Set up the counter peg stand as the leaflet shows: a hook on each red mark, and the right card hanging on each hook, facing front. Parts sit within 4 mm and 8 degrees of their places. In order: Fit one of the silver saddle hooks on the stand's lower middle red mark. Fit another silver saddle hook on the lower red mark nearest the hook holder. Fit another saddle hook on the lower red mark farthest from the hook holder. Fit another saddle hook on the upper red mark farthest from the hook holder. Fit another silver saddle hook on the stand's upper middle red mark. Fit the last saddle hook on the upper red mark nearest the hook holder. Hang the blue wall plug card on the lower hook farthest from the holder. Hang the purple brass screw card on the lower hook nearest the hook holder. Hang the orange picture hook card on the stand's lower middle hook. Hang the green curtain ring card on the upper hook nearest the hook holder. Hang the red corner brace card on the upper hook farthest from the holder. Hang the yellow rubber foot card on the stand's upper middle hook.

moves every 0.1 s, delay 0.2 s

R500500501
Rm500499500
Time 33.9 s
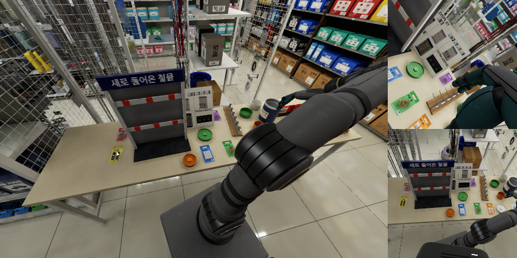C547 R583577336500600500454500589081t513490603i518589604m503590605e531550279

Ri498500500m500484499
Ri496500500m500463488
Ri496500500m501453468
Ri497500500m502464463
Rm501483472
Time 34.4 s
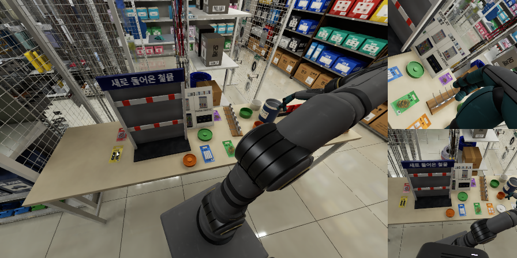C547 R584577336500600500454500589069t513490603i515589604m504553593e531550279

hold
Rm500498494
Rm500500496
R497505504499497499500t500506501i500495501
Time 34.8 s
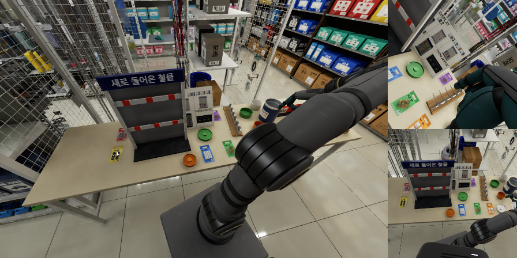C547 R584577336500600500454500589061t513490603i513589604m505537566e531550279

R493514508497491497500t500509500i499490498
R488526513495485494500t500512495i500488494
R484536518494481492500t500513488i500487486
R480544522493477491500t500511487i500489488
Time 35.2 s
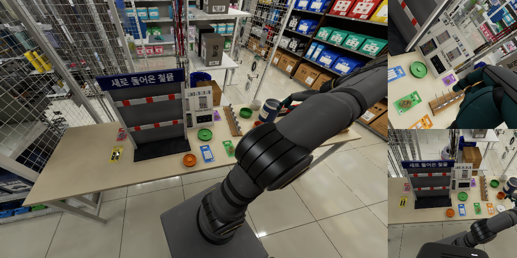C547 R582582338503600497446504584046t513499603i513578603m505537563e531550280

R478550525492474490500t500511491i500490493
R477553526491471489500t501511496i501490499
R477553525490470489500t501510498i502488500
R478549523491471489500t501511499i501492500
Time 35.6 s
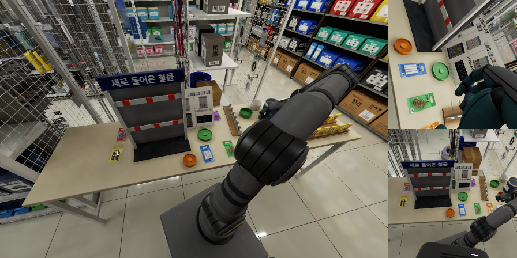C547 R576597344515599491427517566028t513511591i513566591m505537563e531550281

R480544521491472489500i501495500
R483536518492475490500t499499500i500497499
R486528515493477491500t500504498i501490495m501500498
R491518510496484494500t500498500i500499500m501500500
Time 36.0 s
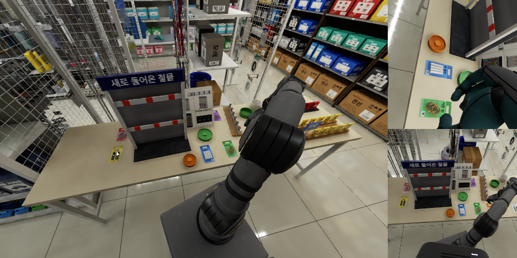C547 R569614352532594488412534534011t514523590i515556592m505537562e535551287

R496509505498491496500t501502500
Rt501502500i500499501
Rt501511496i502490495m500500498
Rt500501500i500499500m499500500
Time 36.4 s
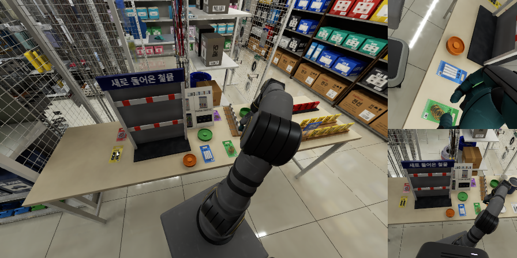C547 R566621355541591490410542515009t514523590i515553591m506537562e536553291

Ri499505502
B502496500
Rm500500501 B507486500
B513473500
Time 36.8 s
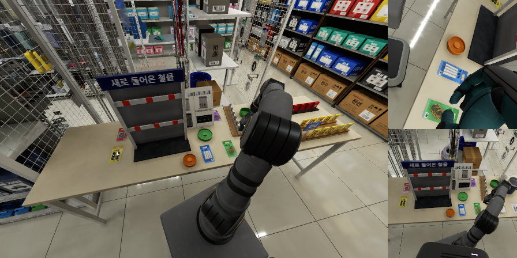C547 R567620355541591490411542515007t514525590i515553591m505537562e537553291

B518460500
B523451500
B525446500
B525446500
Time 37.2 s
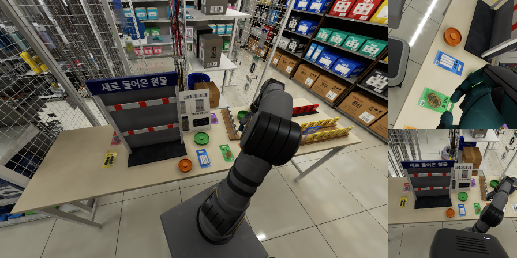C547 R567620356541591490411542515009t514524590i515555592m505537563e535553289

B524450500
B521457500
B515468500
R498499499 B508481500
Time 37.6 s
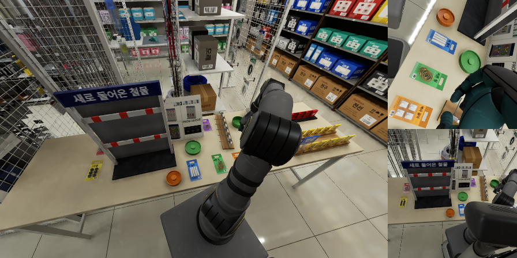C547 R566621355541591490410542515009t514524590i515555592m505537563e536553290

hold
hold
hold
hold
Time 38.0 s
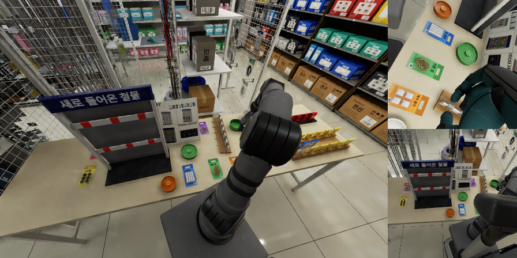C547 R566620355541591490410542515009t514524590i515555592m505537563e536553291

hold
hold
R495510505498493497500
R490522511495486495500
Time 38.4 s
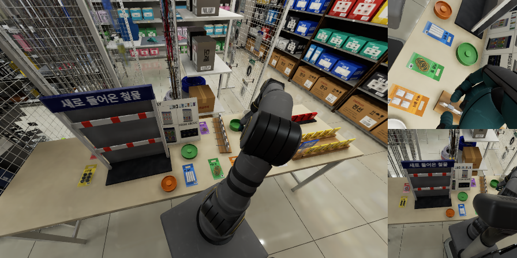C547 R566620355541591490410542515009t514524590i515555592m505537563e536553291

R483536518492479492500
R479544521491476491500
R476553524491473490500
R474558526491471489500
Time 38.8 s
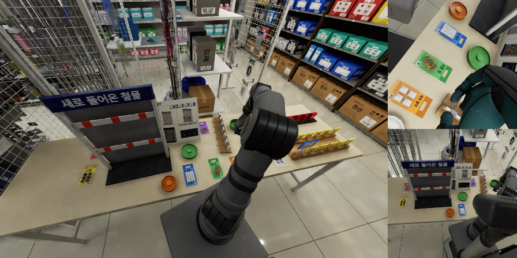C547 R562631360550586493414549492009t514524590i515555592m505537563e538556298

R473559526491470489500
R474555524491470489500
R479545520491470489500
R483535517491470489500
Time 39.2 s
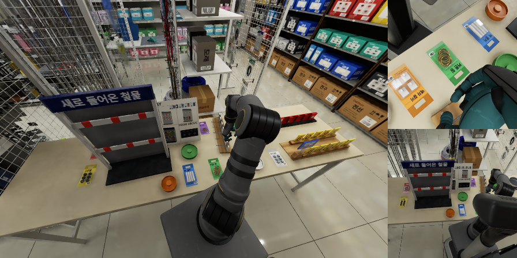C547 R553652370562579503430557456009t514524590i515555592m505537563e539565313

R487526513491470489500
R489521511492470489500
R491517509492470489500
R493515508492471489500
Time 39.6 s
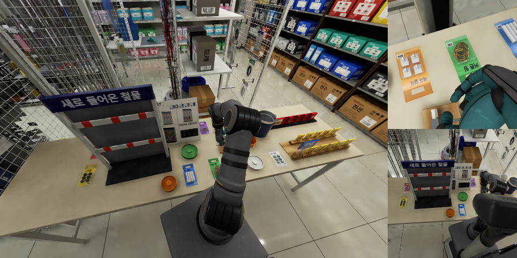C547 R548663375568571519461557428009t514524590i515555592m505537563e534573323

R495515506493475490500
R496515505494478491500
R497517504495483493500
R498518503496487495500
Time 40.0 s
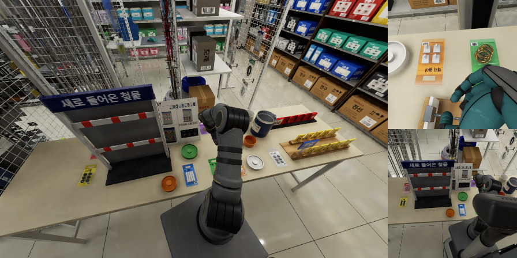C547 R546668378567565536494553415009t514524590i515555592m505537563e529576327

R499514501498493497500
hold
hold
hold
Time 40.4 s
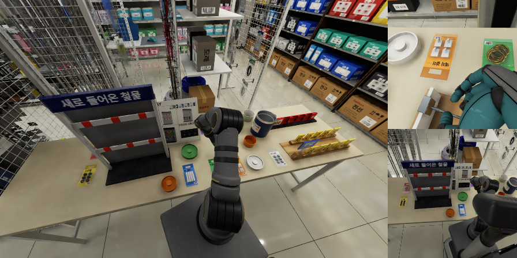C547 R546673379566563541506550414009t514524590i515555592m505537563e527579329

R505506498
R511514497
R514520499
R512521503500500501500
R509518506
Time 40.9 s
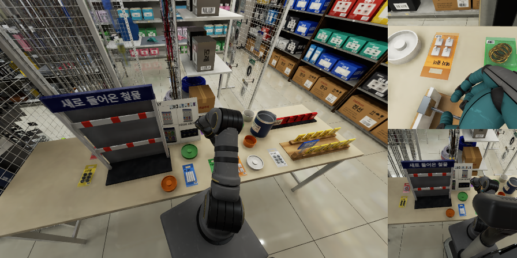C547 R548676379566563541506550414009t514524590i515555592m505537563e528581330

R506514506
R503508504e505509504
hold
hold
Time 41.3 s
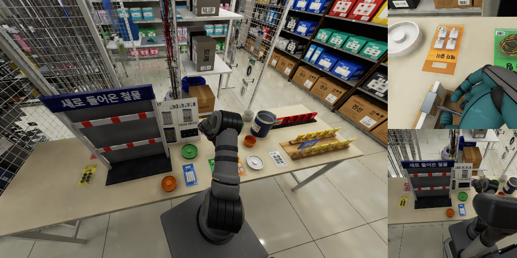C547 R551683380565563541506550414009t514524590i515555592m505537563e529586332

hold
Rt500502501i500497500
Rt500505501i500495500
Rt500504500
Rt500503500i501495500
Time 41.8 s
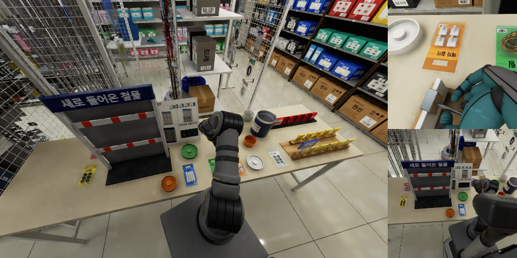C547 R551683381565563541506550414007t514525591i515554592m505537563e530586333

Ri501495500
Rt500497500i501495500
Ri500495500
Rt500500499i500499499
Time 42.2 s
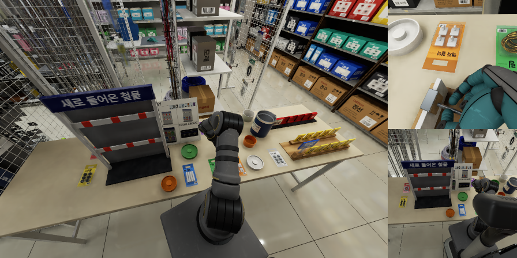C547 R551683381565563541506550414002t514528591i515549592m505537563e530586333

Rt500504498i500497498m500500498
Rt501506498i501497498m500500497
hold
Rm500500497
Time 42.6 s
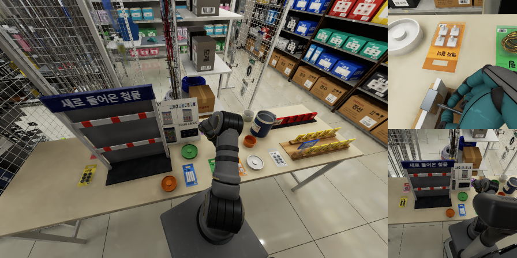C547 R551683381565563541506550414000t514528590i516544591m505537562e530586333

hold
R500498500i500498499m500500497
R500495500t500503499
R500489500m500500497
R500483500t500502500
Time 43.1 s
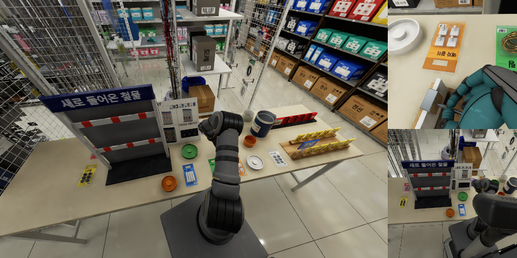C547 R551683381565563541506550414000t515530590i516543591m505537558e530586332

R501478500i500499500m500500499
R501477500m500500501
R500483500i500498499
hold
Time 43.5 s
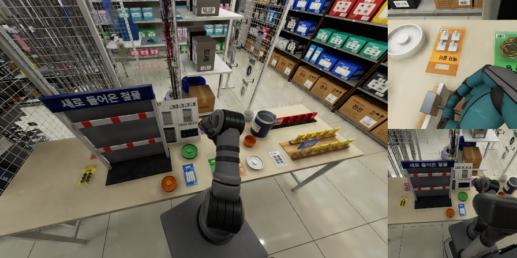C547 R551678381565563542506550414000t515531590i516544591m505537556e530582331

hold
hold
R491492496500496500500
R479484491500492500500
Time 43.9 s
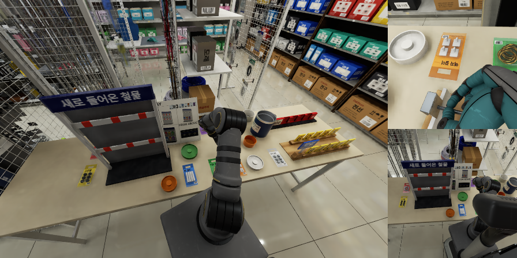C547 R551674381565564541506550414000t515531590i516544592m505537557e530580329

R463481484500486500500
R452484478500481499500
R441488473500476499500
R435489471500472500500
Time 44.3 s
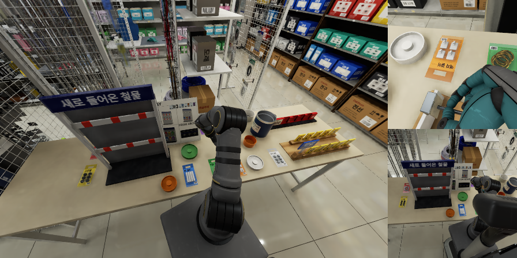C547 R545669378561563547514550415000t515531590i516544592m505537557e528574326

R430489470500470500500
R430488470500470500500i501497498
R430485471500470499500t500502499i501496498e481485479
R431482472499469499500t500503499m500500499
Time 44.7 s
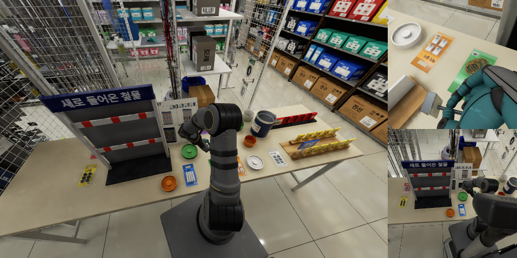C547 R518665367540563567545551426000t515531590i516544591m505537557e517564315

R432479473499469499500
R432477474499469500500t500504499m500500498
R432476474499471500500
R432476473499472500500t500504498
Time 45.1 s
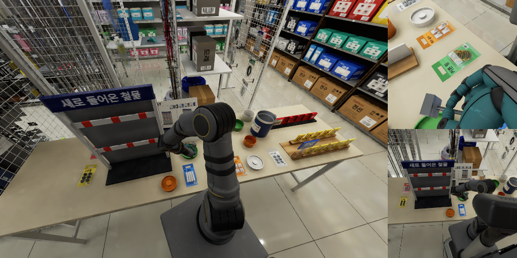C547 R492658357512563577570550449000t515531590i516543592m505537556e511559307

R432478473499473500500
R432480472498473500500i500496497
R432481473498474501500i500496498
R431483474498475501500e483507504
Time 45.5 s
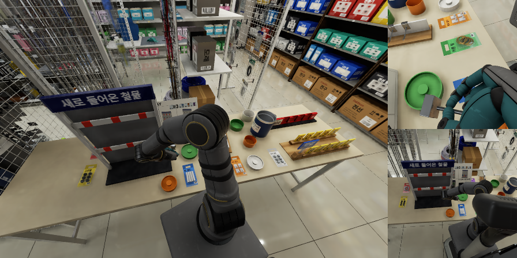C547 R469651349488563576583549473000t515531590i516543592m505537555e507557303

R431484478498476501500i501495497
R432486483499476501500
R437489492499479501500
R445492501499482501500
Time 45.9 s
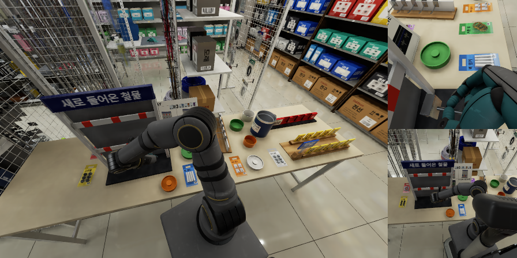C547 R440644338462565566587549501000t515531590i516543592m505537555e499561304

R459496513499488501500
R473499520500492501500
R487501518
hold
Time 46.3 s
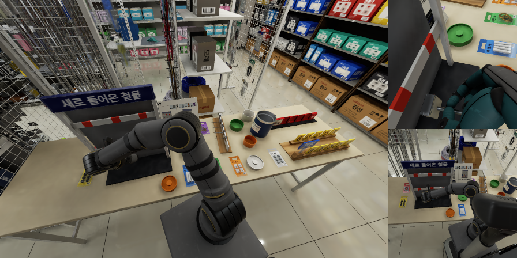C547 R421641338450566556585549518000t515531590i516543592m505537555e492566308

Rt500503499i501496498
Rt500502499i501497498m500500501
hold
Rm500500502
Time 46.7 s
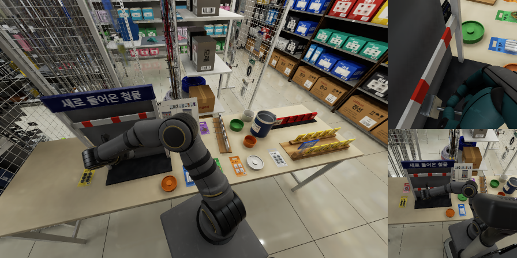C547 R418642341448566555584550521000t515531591i516543592m505537555e492567308

hold
hold
R501499501
hold
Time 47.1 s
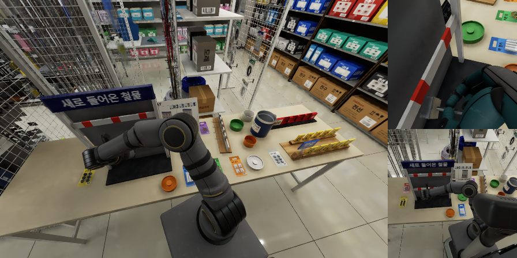C547 R418642342448565555584550521000t514530591i517543592m505537556e492567308

hold
R502498506501504504500
R504497512503509507500
R505497516504513510500
R504497516504512510500
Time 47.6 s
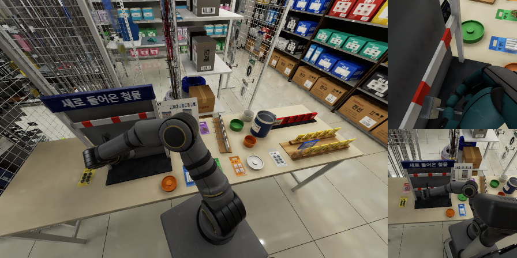C547 R419641343448564557584552519000t514530591i517543592m505537556e492567308

R502498514503509507500
R500499512
R499500508
hold
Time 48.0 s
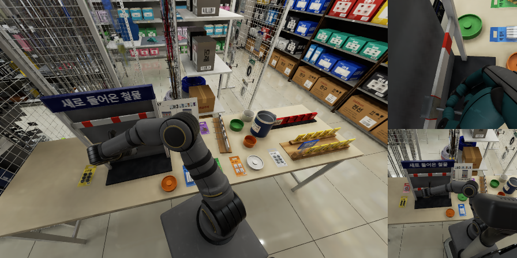C547 R420640349450555567580560510000t514530591i517543592m505537556e492567309

hold
hold
R501500501500499500500
R501502501
R501505501
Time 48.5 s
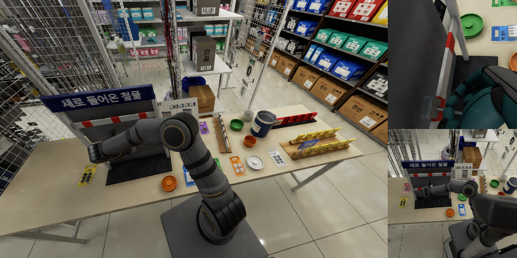C547 R419640350450556567580560510000t514530591i517543592m505537556e492568309

R501508500
R500510500
R501511500
R501511500
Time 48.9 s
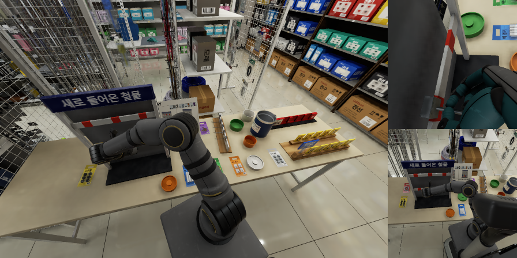C547 R419642350450555566580560511000t514530591i517543592m505537556e491568309

R501509500
R500506500
R501502500
R501500500
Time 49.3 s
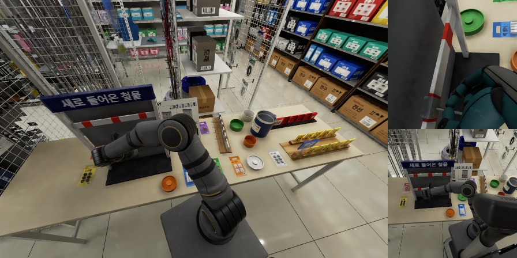C547 R419646350450556566580560510000t514530591i517543592m505537556e490570310

hold
Rt501503498
Rt501503499i500498499
Rt500501500i500499500
Rt500499500i500501500
Rt500498500i500502500
Rt500497500i500503500
Rt500497500i500503500
Rt499495500i499507500m500500501
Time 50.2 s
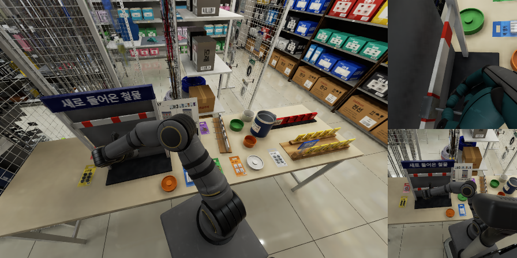C547 R419647350450556566580560510000t515528591i516545592m505537556e490570310

Rt500495500i499509500m500500503
Rt500497500m500500502
Ri499504500m500500503
R501499500t500501500m500500503
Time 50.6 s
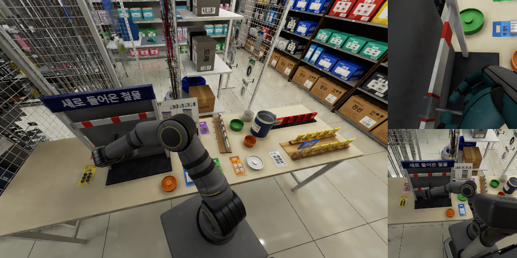C547 R419647350450556566580560510009t514524591i516553592m505537558e490570310

R505494494m500500504e506496499
R511488487m500500504
R521483480500502500500m500500503
R530483478500505500500m500500501
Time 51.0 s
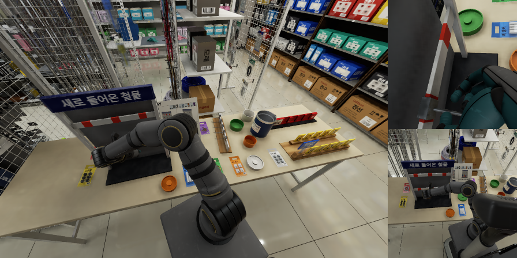C547 R421645348450556566580560510009t514524591i515554592m505537562e492568310

R543490487499510500500
R554499499499513499500m500500499
R561506511499516499500
R562509518499517498500
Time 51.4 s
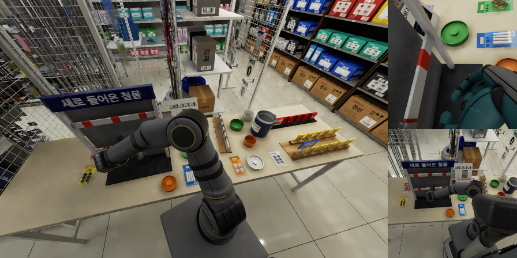C547 R432640342454555570580560505009t514524591i515554592m505537563e498562305

R561511521498518499500
R560512523498517499500
R560513523498517499500
R560512523498518499500e516497502
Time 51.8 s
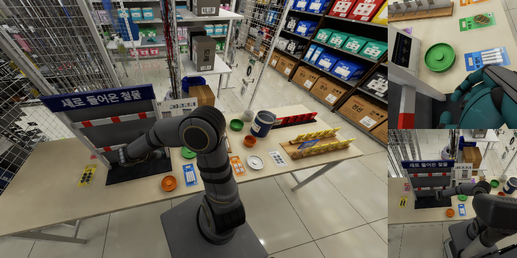C547 R457644349472557577579559485008t514524591i515554592m505537562e507556300

R560512522497518499500
R560511522496519499500
R560510521496520499500
R559510521496521500500
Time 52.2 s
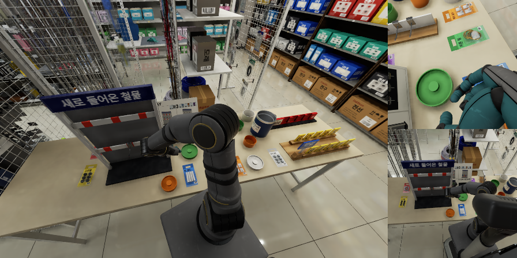C547 R480649357490560579574558466008t514524591i515554592m505537562e513555300

R556510522496522500500
R553510524497523499500
R549511526497523499500
R547512527498523499500
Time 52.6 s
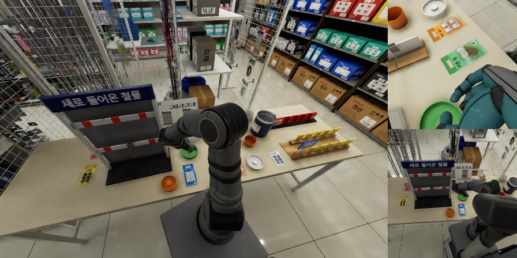C547 R501653365512564576562555444008t514524591i515554592m505537562e517556304

R546513528498523498500
R545514529499522498500
R544515530499522498500
R544515530500522498500
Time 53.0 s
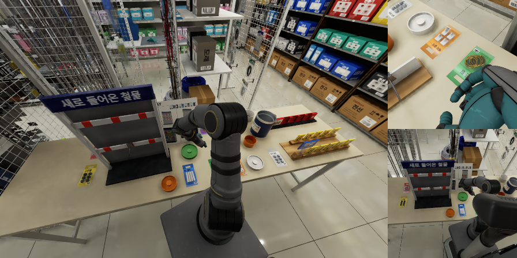C547 R518658375534565568544552427008t514524591i515554592m505537562e521562314

R543516531500523497500
R543518531500522497500
R540520530500521498500
R536521527500518498500
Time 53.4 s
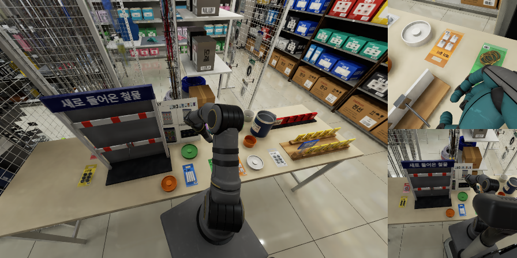C547 R535664385554565554523551417008t514524591i515554592m505537562e524574325

R528522521500515498500
R520521516500510499500
R511514509500506499500
hold
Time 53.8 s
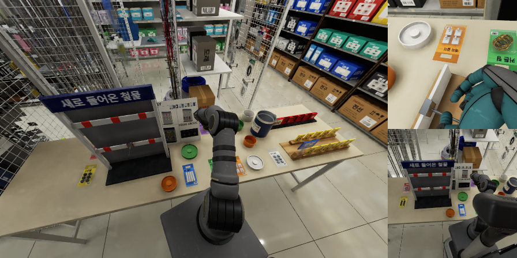C547 R546672393565564542507550413008t514524591i515554592m505537562e526588334

hold
hold
R500500500
hold
R499500500
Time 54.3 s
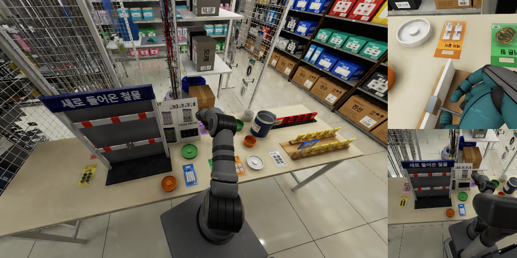C547 R548673394566563540506550413008t514524591i515554592m505537562e526590335

R499500500
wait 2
R502508496e505501499
R505516494501499500500
R507522495
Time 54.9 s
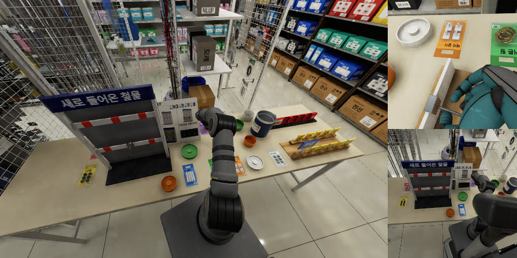C547 R547673394566563540506550413008t514524591i515554592m505537562e526590335

R507522500
R506519504
R505514506
hold
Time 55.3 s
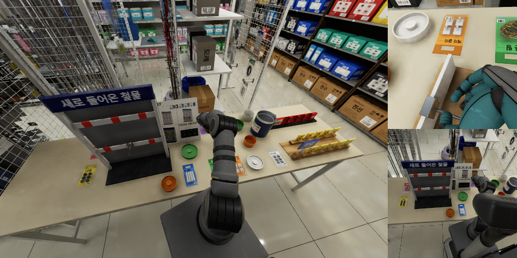C547 R549680393566563541506550414008t514524591i515554592m505537562e528593336

R501503502
hold
hold
hold
